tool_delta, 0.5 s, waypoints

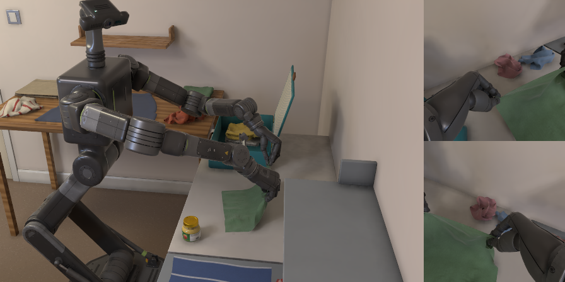R 183 823 1300, 5 93 37, 99 0 -15, 0, tips 16 42 125, 21 51 126, 8 50 126, -12 47 121, -28 49 109. L 214 824 1508, -6 92 -38, -99 -1 15, 0, tips 15 -42 124, 21 -52 126, 3 -45 124, -13 -47 122, -28 -49 109. Base. Camera 951, 0 44 90, 100 0 0

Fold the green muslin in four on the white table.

R497529509499500500500t505542476i497475488m497488493r500500500l500500500 L496472509501500500501t506461477i497526488m503510495r500500500l500500500 B500500500
